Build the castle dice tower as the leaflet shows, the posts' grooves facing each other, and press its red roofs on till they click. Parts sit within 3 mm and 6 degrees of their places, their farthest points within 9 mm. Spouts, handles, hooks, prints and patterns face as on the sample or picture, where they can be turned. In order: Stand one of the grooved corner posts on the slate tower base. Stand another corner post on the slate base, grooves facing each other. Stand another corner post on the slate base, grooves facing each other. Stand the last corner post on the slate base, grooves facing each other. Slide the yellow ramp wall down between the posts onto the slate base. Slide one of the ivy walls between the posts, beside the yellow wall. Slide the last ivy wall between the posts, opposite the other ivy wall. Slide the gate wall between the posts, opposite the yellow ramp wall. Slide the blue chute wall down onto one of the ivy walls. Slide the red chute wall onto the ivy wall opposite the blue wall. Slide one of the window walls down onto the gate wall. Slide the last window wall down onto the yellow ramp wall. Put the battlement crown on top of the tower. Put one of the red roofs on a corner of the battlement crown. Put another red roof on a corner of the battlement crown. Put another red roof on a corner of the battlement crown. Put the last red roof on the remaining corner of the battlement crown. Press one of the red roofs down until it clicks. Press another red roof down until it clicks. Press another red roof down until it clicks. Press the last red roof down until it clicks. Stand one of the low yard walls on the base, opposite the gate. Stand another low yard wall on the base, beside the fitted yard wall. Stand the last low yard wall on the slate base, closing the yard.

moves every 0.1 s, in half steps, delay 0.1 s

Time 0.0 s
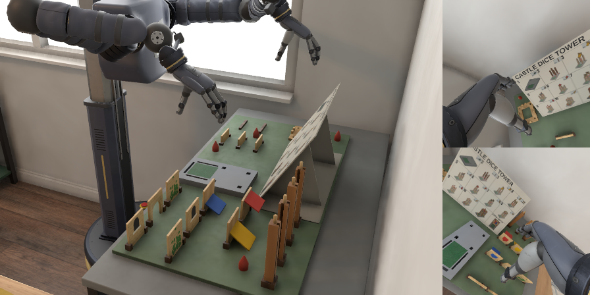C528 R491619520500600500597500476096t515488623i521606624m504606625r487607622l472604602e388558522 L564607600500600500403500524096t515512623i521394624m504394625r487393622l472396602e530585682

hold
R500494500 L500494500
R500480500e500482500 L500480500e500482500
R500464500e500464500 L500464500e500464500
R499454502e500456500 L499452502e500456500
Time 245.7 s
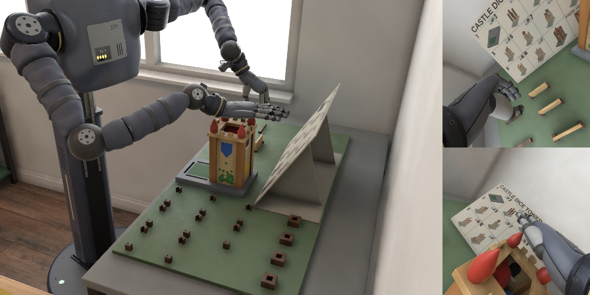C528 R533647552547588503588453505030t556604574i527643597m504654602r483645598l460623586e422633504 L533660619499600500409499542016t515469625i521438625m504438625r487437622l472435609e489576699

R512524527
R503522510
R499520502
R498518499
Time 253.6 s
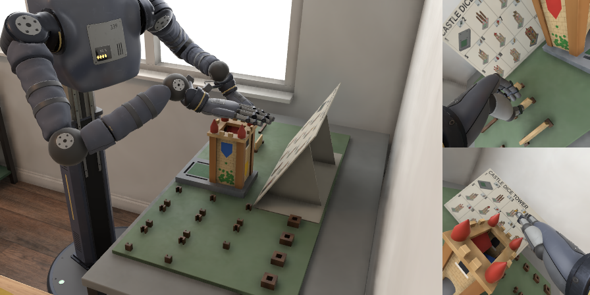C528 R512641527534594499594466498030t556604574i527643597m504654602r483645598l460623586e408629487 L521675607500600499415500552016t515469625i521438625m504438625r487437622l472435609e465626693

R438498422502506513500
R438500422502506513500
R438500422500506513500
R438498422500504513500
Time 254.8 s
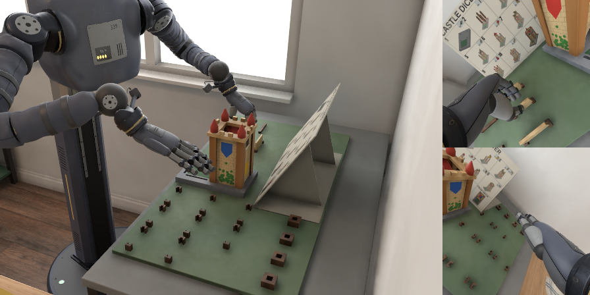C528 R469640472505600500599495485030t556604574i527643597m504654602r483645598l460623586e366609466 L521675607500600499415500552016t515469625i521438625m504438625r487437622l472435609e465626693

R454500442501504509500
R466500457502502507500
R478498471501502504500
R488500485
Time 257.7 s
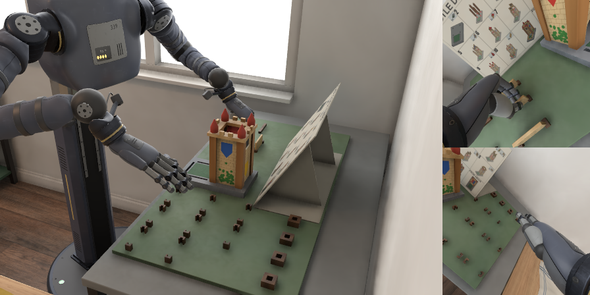C528 R462640464501600500599499483030t556604574i527643597m504654602r483645598l460623586e359605465 L521681607500600500415500552001t515461624i521444625m504446625r488449622l473448609e463628691

L501466498
L502446488
L507432475e548490491
L509428455
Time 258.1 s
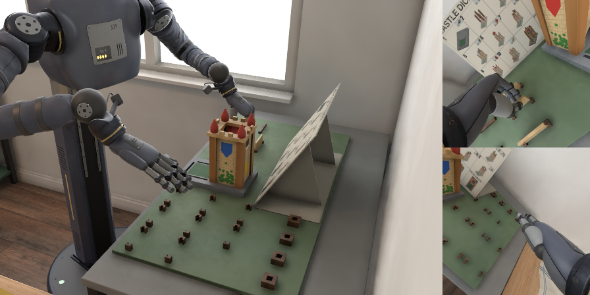C528 R462640464501600500599499483030t556604574i527643597m504654602r483645598l460623586e359605465 L522672605500600499415500552001t516461624i521444626m504446624r488449622l473448609e468626691

L513430437
L515428427
L511428424
L506426426
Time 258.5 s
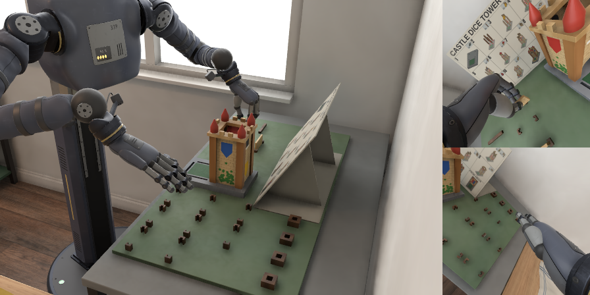C528 R462640464501600500599499483030t556604574i527643597m504654602r483645598l460623586e359605465 L525656591500600500414500552001t516461624i521444626m504446624r488449622l473448609e486630678

L501422429
L495420428
L490418431
L480418436500502500500e569474399
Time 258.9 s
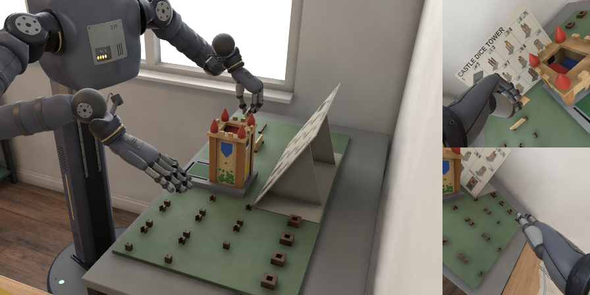C528 R462640464501600500599499483030t556604574i527643597m504654602r483645598l460623586e359605465 L525639576500600500414500552001t516461624i521444626m504446624r488449622l473448609e502633654

L466422440e574446415
L449434446e565438423
L433448449e564418431
L419462451e565392440
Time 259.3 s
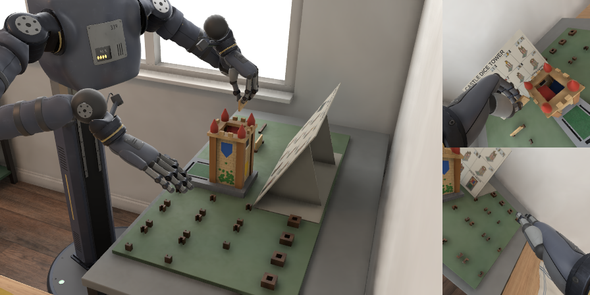C528 R462640464501600500599499483030t556604574i527643597m504654602r483645598l460623586e359605465 L515624562500600500415500552001t516461624i521444626m504446624r488449622l473448609e517618637

L415476458e554384440
L420516475e529418453
L429560490499500502500e511464474
L441582501e503488484
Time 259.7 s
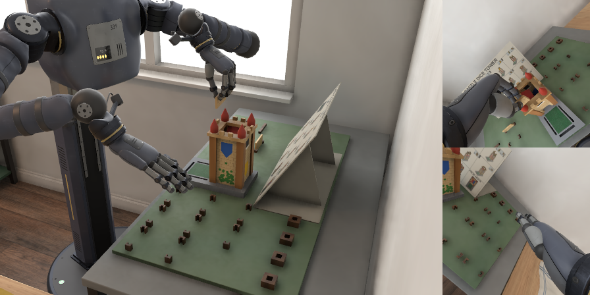C528 R462640463501600500599499483030t556604574i527643597m504654602r483645598l460623586e359605465 L498624555501600500415501552001t516461624i521444626m504446624r488449622l473448609e525601627

L446588503e499496478
L451594502e493520478
L457596502500500500500e484546484
L461598503e478558490
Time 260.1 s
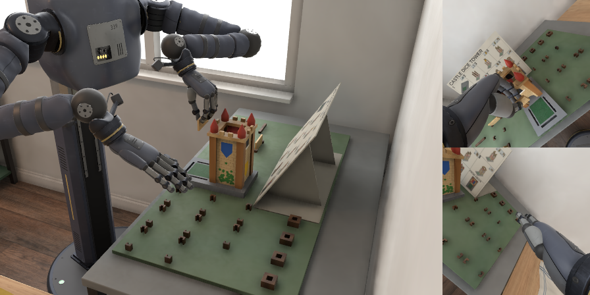C528 R462640464501600500599499483030t556604574i527643597m504654602r483645598l460623586e359605465 L486644555500600500415500552001t516461624i521444626m504446624r488449622l473448609e523605622

L464596507e476556496
L470590507e477550499
L475580504t500486496m501502500e479542499
L482558502
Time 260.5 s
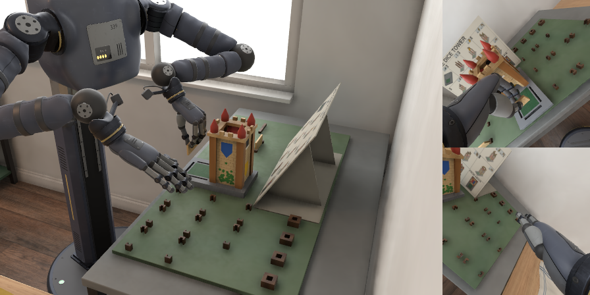C528 R462640464501600500599499483030t556604574i527643597m504654602r483645598l460623586e359605465 L479665556500600500415500552001t516461624i521444626m504446624r488449622l473448609e518617621

L491536501
L497518501
hold
hold
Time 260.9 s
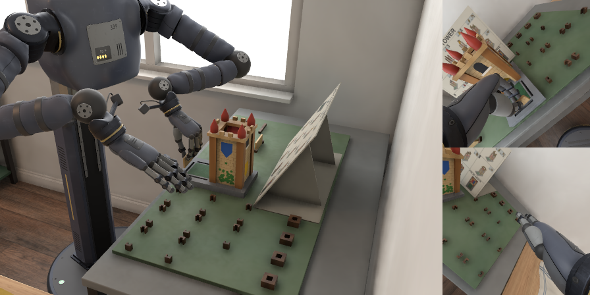C528 R462640464501600500599499483030t556604574i527643597m504654602r483645598l460623586e359605465 L477672556500600500415500552001t516461625i521443626m505445625r488449622l473448609e517619622

hold
hold
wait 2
L500508500499502502500
L501516498
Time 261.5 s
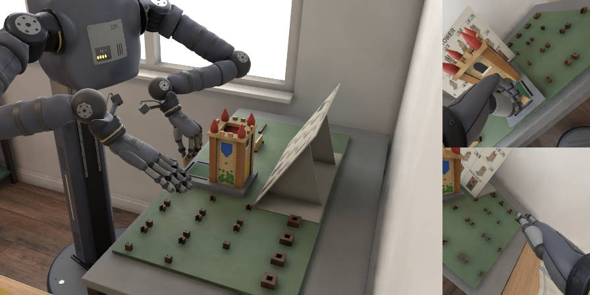C528 R462640464501600500599499483030t556604574i527643597m504654602r483645598l460623586e359605465 L477673556500600500415500553001t516461625i521443626m505445625r488449622l473448609e517619622

L502516501
L500512500
L500510500499500502500
L500506500
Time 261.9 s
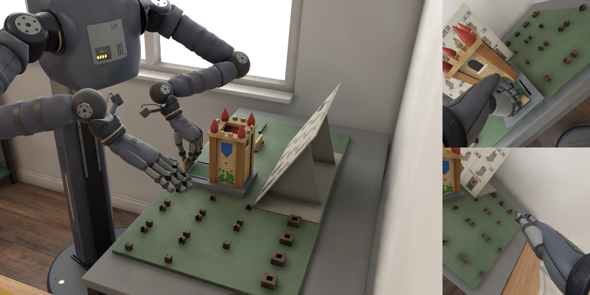C528 R462640464501600500599499483030t556604574i527643597m504654602r483645598l460623586e359605465 L477676556499600500415499553001t516461625i521443626m505445625r488449622l473448609e516620623

L500504500
L500504500
L500504500
L499506502
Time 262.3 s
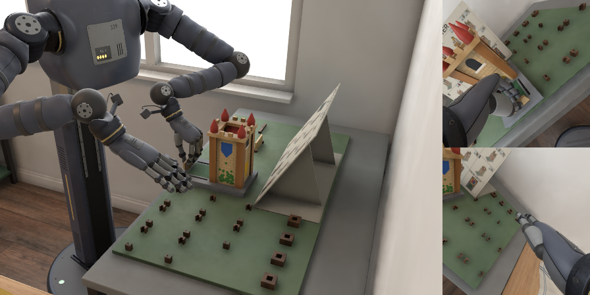C528 R462640464501600500599499483030t556604574i527643597m504654602r483645598l460623586e359605465 L477677556499600500415499553001t516461625i521443626m505445625r488449622l473448609e516620624

L499508502
L500510500
hold
L500502500
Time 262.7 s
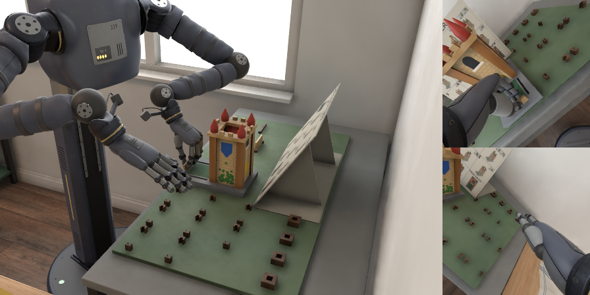C528 R462640464501600500599499483030t556604574i527643597m504654602r483645598l460623586e359605465 L477678556499600500415499553001t516461625i521443626m505445625r488449622l473448609e516621624

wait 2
Lt500493497i499505498m500501499r500501499
Lt499500500i500501500m500501500r500501500
Lt500501500i500498500m500498500r500499500l500498500
Lt500502500i500497500m500497500r500497500l500497500
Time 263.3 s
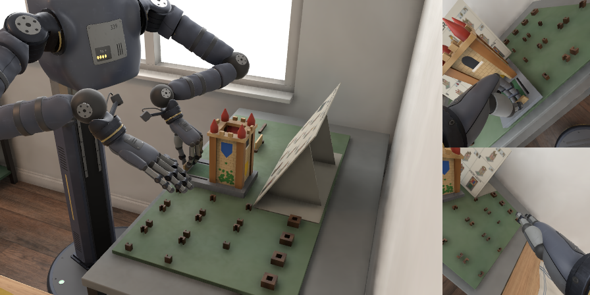C528 R462640464501600500599499483030t556604574i527643597m504654602r483645598l460623586e359605465 L477678556499600500415499553004t515462625i521443626m505445625r488449622l473448609e516621624

Lt500503500i500496500m500495500r500496500l500495500
Lt500507500i500494500m500494500r500493499l500491500
Lt500506500i500497500r500492500l500492500
Lr500493500l500493500
